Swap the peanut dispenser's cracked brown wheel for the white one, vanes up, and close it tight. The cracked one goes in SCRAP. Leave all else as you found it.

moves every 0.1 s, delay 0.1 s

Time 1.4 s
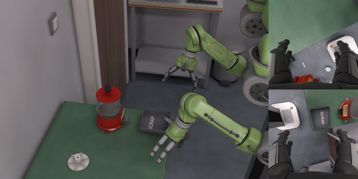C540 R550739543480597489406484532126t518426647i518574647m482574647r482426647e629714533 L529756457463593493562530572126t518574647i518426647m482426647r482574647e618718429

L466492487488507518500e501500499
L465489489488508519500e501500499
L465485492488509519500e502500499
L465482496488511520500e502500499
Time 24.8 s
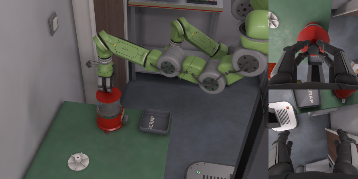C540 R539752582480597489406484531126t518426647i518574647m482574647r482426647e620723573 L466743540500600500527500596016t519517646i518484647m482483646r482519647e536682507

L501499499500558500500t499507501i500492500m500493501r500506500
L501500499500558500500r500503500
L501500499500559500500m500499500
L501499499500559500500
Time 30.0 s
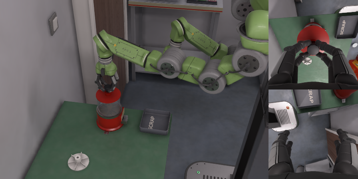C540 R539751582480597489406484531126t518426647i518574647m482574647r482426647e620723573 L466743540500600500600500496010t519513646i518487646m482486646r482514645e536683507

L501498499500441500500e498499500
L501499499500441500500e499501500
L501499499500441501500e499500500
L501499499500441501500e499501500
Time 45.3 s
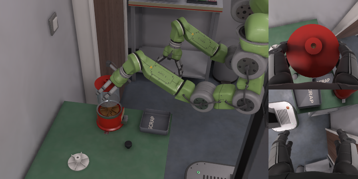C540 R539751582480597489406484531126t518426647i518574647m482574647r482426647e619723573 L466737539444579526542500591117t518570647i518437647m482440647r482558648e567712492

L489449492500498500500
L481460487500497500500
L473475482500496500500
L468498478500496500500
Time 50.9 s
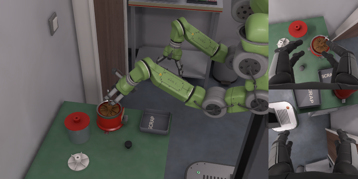C540 R539751582480597489406484531126t518426647i518574647m482574647r482426647e619723573 L474742526442578524538501592061t519542647i518465647m482467647r482533647e578715484

L501529523501503500500t500489500i500505500
L492534521500503500500t500493499i500513497m500514497r500486497
L485534517500502500500t500498500i500502500m500502500r500499500
L482532514t500497499i500502499m500502499r500498499
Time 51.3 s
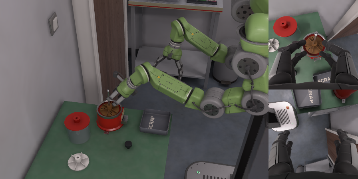C540 R538751582480597489406484531126t518426647i518574647m482574647r482426647e619723573 L472756536444578526542500591040t519531646i518475646m482476646r482524646e578718487

L483527511t500498500i500495501m500495501r500505501
L486521508
L489516505
L492511503i500499500
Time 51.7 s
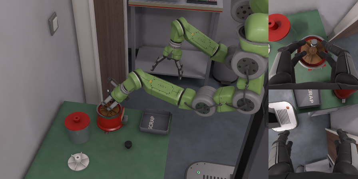C540 R538751582480597489406484531126t518426647i518574647m482574647r482426647e619723573 L465767540444578527543500590041t519529646i518472647m482472646r482528647e571719490

L497505501
L500501499
hold
hold
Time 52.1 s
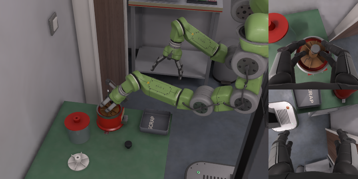C540 R539751582480597489406484531126t518426647i518574647m482574647r482426647e619723573 L463770541444578527543500591042t518529646i518471647m482472647r482529647e569719491

Lm500509500r500491500
Lm500514498r500486498
Lm500514497r500486497
L501499500m500514496r500486496
Lm500514496r500486496
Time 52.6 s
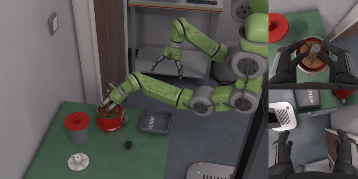C540 R539751582480597489406484531126t518426647i518574647m482574647r482426647e619723573 L463770541443578527543500591042t518529646i518471647m482482646r482519646e569719491

Lm500514495r500485495
hold
hold
hold
L501486500
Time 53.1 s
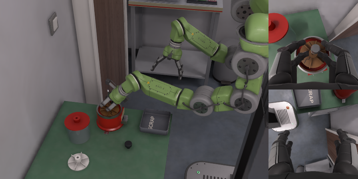C540 R539751582480597489406484531126t518426647i518574647m482574647r482426647e619723573 L463770541443578527543500591042t519529646i518471647m482483646r482518646e569719491

L501472500
L501463499
L501459499
L500456499
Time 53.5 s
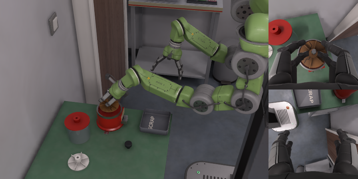C540 R539751582480597489406484531126t518426647i518574647m482574647r482426647e619723573 L463757541443578527543500590042t518529646i518471647m482483646r482518646e568716491

L500456500
L501457500
L501457500500501500500
L503459499
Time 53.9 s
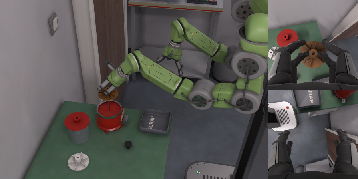C540 R539751582480597489406484531126t518426647i518574647m482574647r482426647e619723573 L463741541443578527543500590042t518529646i518471647m482483646r482518646e567711492

L507465499500502500500
L518481498500505500500
L530499497500508500500
L541516496500515500500
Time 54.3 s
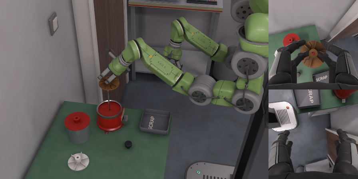C540 R538751582480597489406484531126t518426647i518574647m482574647r482426647e619723573 L469727541445578530548500588042t518529646i518471647m482483646r482518646e570708491

L547528495500521500500
L548536494500525499500
L547540495500528499500
L546543495500529500500
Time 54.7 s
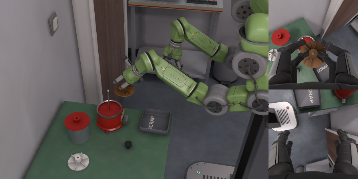C540 R539751582480597489406484531126t518426647i518574647m482574647r482426647e619723573 L486737540455578543569500572042t518529646i518471647m482483646r482518646e582713484

L545544496500528500500
L544545496500527499500
L543545496500525499500
L540544497501521499500
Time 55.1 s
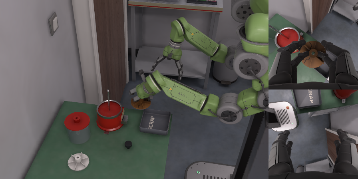C540 R538751582480597489406484531126t518426647i518574647m482574647r482426647e619723573 L506756539476578558593500538042t518529646i518471647m482483646r482518646e593719479

L536541497501516500500
L526532498500510500500
L516522499500505500500
L508511499
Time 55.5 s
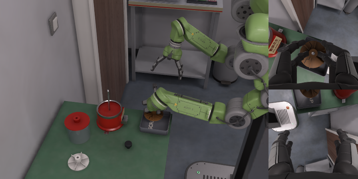C540 R539751582480597489406484531126t518426647i518574647m482574647r482426647e619723573 L521773538491578563599500514042t518529646i518471647m482483646r482518646e601723476

L503503499
hold
hold
L501501500
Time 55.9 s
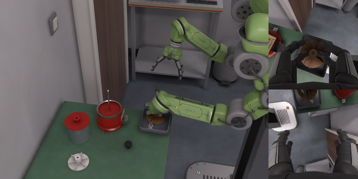C540 R539751582480597489406484531126t518426647i518574647m482574647r482426647e619723573 L523776538492577563599500512042t518529646i518471647m482483646r482518646e602723476

L501505500
L501517500
L500527500
L500525499
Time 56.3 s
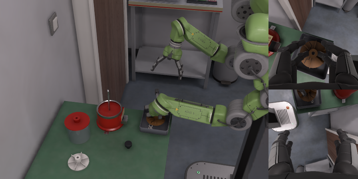C540 R539751582480597489406484531126t518426647i518574647m482574647r482426647e619723573 L523784538492577563599500512042t518529646i518471647m482483646r482518646e601725476

L501518499
L501509500
L501503500499500500500
hold
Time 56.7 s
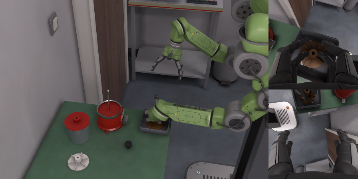C540 R539751582480597489406484531126t518426647i518574647m482574647r482426647e619723573 L523789538492578562599500512042t518529646i518471647m482483646r482518646e600726476

hold
L501500500500499500500m500510496r500489496
L501500500500498500500m500504499r500496499
L501500499501497500500m500499500r500501500
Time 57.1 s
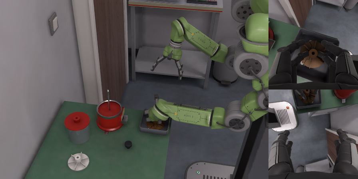C540 R539751582480597489406484531126t518426647i518574647m482574647r482426647e619723573 L523789538492578562599500513042t519529646i518471647m482482646r482518646e600726476

L501500499501497500500t500502500i500498500m500499500
L501500500500497500500t500503500i500497500m500498500r500502500
L501497500500497500500t500504500i500496500m500498500r500502500
L501488500t500504500i500496500m500494500r500506500
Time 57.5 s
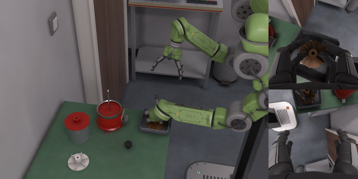C540 R539751582480597489406484531126t518426647i518574647m482574647r482426647e619723573 L523789538489578562598500518046t518531646i518469647m482480646r482520646e602726476

L500478499t500502500i500498500m500489500r500511500
L496474496500499500500t500499500i500501500
L488475492500496500500i500501500r500507500
L475481484500491500500m500497501
